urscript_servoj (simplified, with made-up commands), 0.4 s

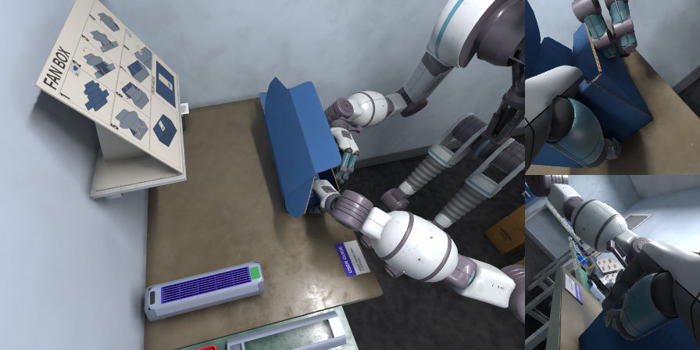R joints -1 15 14 132 85 -59 -79, 468 -165 93, 58 42 -70, 24 73 64, 0, tips 20 51 152, 31 68 155, 6 64 154. L joints 63 23 -59 102 72 -63 -55, 579 -148 25, 17 -21 -96, 31 94 -15, 12, tips 17 -45 153, 30 -77 153, 6 -78 153. Torso joints 474. Base. Camera 966 203 846, -29 -54 -79, -86 51 -3
right: servoj([-0.0175, 0.2675, 0.2391, 2.3082, 1.4863, -1.0259, -1.3755])
right: rq_move(255)
right: set_thumb([0.020, 0.051, 0.152])
right: set_index([0.031, 0.068, 0.155])
right: set_middle([0.006, 0.064, 0.154])
left: servoj([1.0914, 0.3982, -1.0275, 1.7731, 1.2629, -1.0958, -0.9577])
left: rq_move(229)
left: set_thumb([0.017, -0.045, 0.153])
left: set_index([0.030, -0.077, 0.153])
left: set_middle([0.006, -0.078, 0.153])
set_torso([0.474])
set_base([0.000, 0.000, 0.0000])

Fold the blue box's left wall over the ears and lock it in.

right: servoj([-0.0258, 0.2682, 0.2455, 2.3078, 1.4928, -1.0255, -1.3823])
right: set_thumb([0.024, 0.082, 0.137])
right: set_index([0.030, 0.046, 0.144])
right: set_middle([0.007, 0.054, 0.149])
left: servoj([1.0978, 0.3891, -1.0103, 1.7212, 1.3776, -1.1178, -1.0675])
left: rq_move(234)
left: set_thumb([0.021, -0.052, 0.151])
left: set_index([0.030, -0.079, 0.154])
left: set_middle([0.006, -0.079, 0.154])
set_base([0.000, 0.000, -0.0004])
